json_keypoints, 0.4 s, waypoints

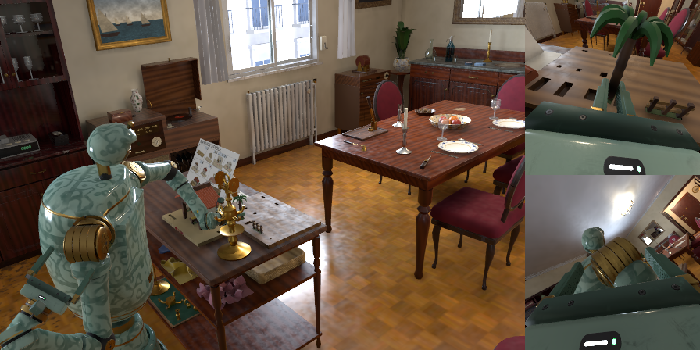R 47 -317 1196, 47 72 51, 84 -19 -51, 110. L 464 589 838, 69 69 -22, 67 -73 -14, 15. Base. Camera 550 -1324 1814, 1 92 -38, 100 -4 -7
{"right": {"points": [-9.6, -402.9, 1134.1, -7.3, -304.5, 1228.7, 101.9, -329.5, 1162.7]}, "left": {"points": [380.2, 507.3, 864.1, 475.3, 576.7, 835.2, 451.8, 602.2, 840.3]}, "base": [0.0, 0.0, 0.000]}

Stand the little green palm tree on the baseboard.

{"right": {"points": [-10.0, -403.7, 1134.3, -7.5, -305.0, 1228.6, 101.6, -330.4, 1162.6]}, "left": {"points": [313.4, 442.7, 877.2, 392.0, 526.3, 840.5, 376.7, 539.0, 842.1]}, "base": [-0.1, 0.1, 0.000]}
